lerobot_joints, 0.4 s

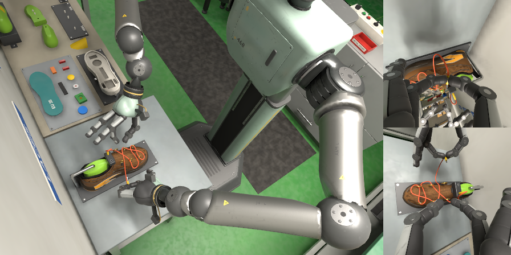R joints 69 42 -78 117 -53 -32 143, 561 -26 983, 48 45 -75, 86 -7 50, 13, tips 0 -16 145, 23 102 129, 0 15 147, -23 102 129. L joints 96 46 -125 100 -16 6 -47, 605 109 930, 31 -62 -73, 91 -4 42, 0, tips 0 11 129, 23 -85 142, 0 -7 131, -23 -84 142. Torso joints 781. Base. Camera 713 324 1779, -41 -30 -86, -82 54 20
{"right_j1.pos": 68.5, "right_j2.pos": 41.8, "right_j3.pos": -77.6, "right_j4.pos": 116.8, "right_j5.pos": -53.5, "right_j6.pos": -31.5, "right_j7.pos": 143.2, "right_grip.pos": 10, "right_thumb_x.pos": 0.0, "right_thumb_y.pos": -16.0, "right_thumb_z.pos": 145.1, "right_index_x.pos": 23.0, "right_index_y.pos": 102.3, "right_index_z.pos": 129.3, "right_middle_x.pos": 0.0, "right_middle_y.pos": 14.7, "right_middle_z.pos": 147.1, "right_ring_x.pos": -23.0, "right_ring_y.pos": 102.3, "right_ring_z.pos": 129.3, "left_j1.pos": 95.6, "left_j2.pos": 46.4, "left_j3.pos": -124.8, "left_j4.pos": 100.4, "left_j5.pos": -16.1, "left_j6.pos": 6.4, "left_j7.pos": -46.6, "left_grip.pos": 0, "left_thumb_x.pos": 0.0, "left_thumb_y.pos": 10.6, "left_thumb_z.pos": 129.3, "left_index_x.pos": 23.0, "left_index_y.pos": -84.9, "left_index_z.pos": 141.9, "left_middle_x.pos": 0.0, "left_middle_y.pos": -6.9, "left_middle_z.pos": 131.2, "left_ring_x.pos": -23.0, "left_ring_y.pos": -84.4, "left_ring_z.pos": 141.5, "t1.pos": 780.7, "forward.pos": 0.0, "left.pos": 0.0, "turn_left.pos": 0.0}

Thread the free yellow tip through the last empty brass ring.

{"right_j1.pos": 69.8, "right_j2.pos": 32.1, "right_j3.pos": -79.8, "right_j4.pos": 111.4, "right_j5.pos": -59.7, "right_j6.pos": -37.6, "right_j7.pos": 149.4, "right_grip.pos": 11, "right_thumb_x.pos": 0.0, "right_thumb_y.pos": -16.1, "right_thumb_z.pos": 145.1, "right_index_x.pos": 23.0, "right_index_y.pos": 101.7, "right_index_z.pos": 129.7, "right_middle_x.pos": 0.0, "right_middle_y.pos": 15.1, "right_middle_z.pos": 147.1, "right_ring_x.pos": -23.0, "right_ring_y.pos": 101.7, "right_ring_z.pos": 129.7, "left_j1.pos": 93.4, "left_j2.pos": 41.1, "left_j3.pos": -123.1, "left_j4.pos": 101.8, "left_j5.pos": -17.0, "left_j6.pos": -0.9, "left_j7.pos": -43.7, "left_grip.pos": 0, "left_thumb_x.pos": 0.0, "left_thumb_y.pos": 7.7, "left_thumb_z.pos": 126.9, "left_index_x.pos": 23.0, "left_index_y.pos": -84.6, "left_index_z.pos": 142.0, "left_middle_x.pos": 0.0, "left_middle_y.pos": -0.9, "left_middle_z.pos": 128.0, "left_ring_x.pos": -23.0, "left_ring_y.pos": -85.0, "left_ring_z.pos": 141.4, "t1.pos": 780.5, "forward.pos": 0.1, "left.pos": 0.0, "turn_left.pos": 0.0}
